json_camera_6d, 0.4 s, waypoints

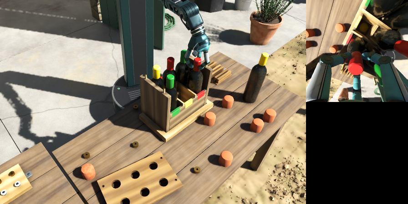R 203 -174 1214, 2 71 71, -66 -52 54, 31, tips 0 -25 152, 20 11 152, -21 12 151. Base. Camera 1037, 0 -70 -72
{"arm": {"position": [0.203, -0.174, 1.214], "rotation": [-0.751, 0.477, -0.457, -0.660, -0.523, 0.539], "gripper": 0.031, "thumb": [0.000, -0.025, 0.152], "index": [0.020, 0.011, 0.152], "middle": [-0.021, 0.012, 0.151]}, "base": [0.000, 0.000, 0.000]}

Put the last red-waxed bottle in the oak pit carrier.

{"arm": {"position": [0.202, -0.174, 1.216], "rotation": [-0.751, 0.478, -0.456, -0.660, -0.526, 0.536], "gripper": 0.048, "thumb": [0.000, -0.034, 0.152], "index": [0.028, 0.016, 0.153], "middle": [-0.027, 0.015, 0.152]}, "base": [0.000, 0.000, 0.000]}
